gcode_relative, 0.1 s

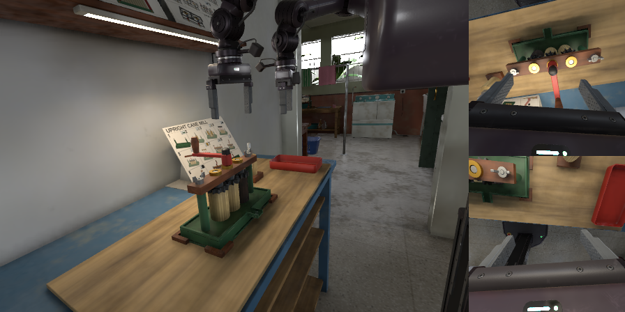R 370 -226 314, 0 0 -100, 15 -99 0, 110. L 446 1 331, 4 -2 -100, 30 96 -1, 110. Base. Camera 119 543 376, 51 -82 -26, -86 -50 -8

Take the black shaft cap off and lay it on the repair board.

T2 G91 G1 X2.7 Y0.4 Z-1.6 A-0.6 B0.2 C8.2 S110.0
